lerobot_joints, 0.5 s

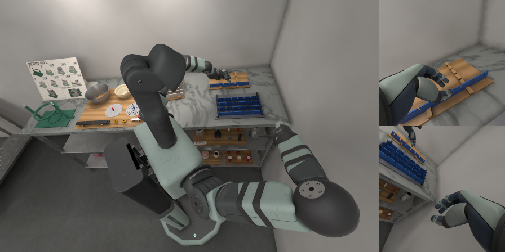R joints 152 36 28 128 18 8 -40, 482 -134 184, 14 9 -99, 85 49 17, 14, tips 13 26 105, 20 53 106, 5 52 106, -9 34 55. L joints 117 46 32 85 26 20 14, 650 386 68, 47 -32 -82, -57 -82 0, 14, tips 13 -26 104, 20 -52 105, 5 -53 105, -8 -34 55. Torso joints 712. Base. Camera 20 -328 862, 21 55 -81, 85 -51 -13
{"right_j1.pos": 152.4, "right_j2.pos": 36.2, "right_j3.pos": 27.6, "right_j4.pos": 128.0, "right_j5.pos": 18.1, "right_j6.pos": 8.0, "right_j7.pos": -39.7, "right_grip.pos": 17, "right_thumb_x.pos": 12.6, "right_thumb_y.pos": 26.0, "right_thumb_z.pos": 104.9, "right_index_x.pos": 20.0, "right_index_y.pos": 52.6, "right_index_z.pos": 105.6, "right_middle_x.pos": 5.0, "right_middle_y.pos": 52.3, "right_middle_z.pos": 105.5, "right_ring_x.pos": -8.6, "right_ring_y.pos": 34.0, "right_ring_z.pos": 55.4, "left_j1.pos": 117.0, "left_j2.pos": 46.4, "left_j3.pos": 32.3, "left_j4.pos": 85.3, "left_j5.pos": 26.2, "left_j6.pos": 19.9, "left_j7.pos": 13.8, "left_grip.pos": 18, "left_thumb_x.pos": 12.8, "left_thumb_y.pos": -25.5, "left_thumb_z.pos": 104.3, "left_index_x.pos": 20.3, "left_index_y.pos": -52.3, "left_index_z.pos": 105.4, "left_middle_x.pos": 5.2, "left_middle_y.pos": -52.7, "left_middle_z.pos": 105.0, "left_ring_x.pos": -8.3, "left_ring_y.pos": -33.9, "left_ring_z.pos": 55.3, "t1.pos": 712.0, "forward.pos": 0.0, "left.pos": 0.0, "turn_left.pos": 0.0}

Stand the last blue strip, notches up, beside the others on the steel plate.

{"right_j1.pos": 152.4, "right_j2.pos": 36.1, "right_j3.pos": 27.6, "right_j4.pos": 128.0, "right_j5.pos": 18.1, "right_j6.pos": 8.0, "right_j7.pos": -39.7, "right_grip.pos": 17, "right_thumb_x.pos": 11.9, "right_thumb_y.pos": 26.1, "right_thumb_z.pos": 105.0, "right_index_x.pos": 20.0, "right_index_y.pos": 52.7, "right_index_z.pos": 105.6, "right_middle_x.pos": 4.9, "right_middle_y.pos": 51.8, "right_middle_z.pos": 105.5, "right_ring_x.pos": -8.7, "right_ring_y.pos": 33.9, "right_ring_z.pos": 54.7, "left_j1.pos": 115.7, "left_j2.pos": 46.3, "left_j3.pos": 32.1, "left_j4.pos": 85.1, "left_j5.pos": 24.9, "left_j6.pos": 20.8, "left_j7.pos": 13.9, "left_grip.pos": 18, "left_thumb_x.pos": 12.9, "left_thumb_y.pos": -25.4, "left_thumb_z.pos": 104.3, "left_index_x.pos": 20.3, "left_index_y.pos": -52.2, "left_index_z.pos": 105.4, "left_middle_x.pos": 5.2, "left_middle_y.pos": -52.3, "left_middle_z.pos": 105.0, "left_ring_x.pos": -8.2, "left_ring_y.pos": -33.9, "left_ring_z.pos": 55.4, "t1.pos": 712.0, "forward.pos": 0.0, "left.pos": 0.0, "turn_left.pos": 0.0}
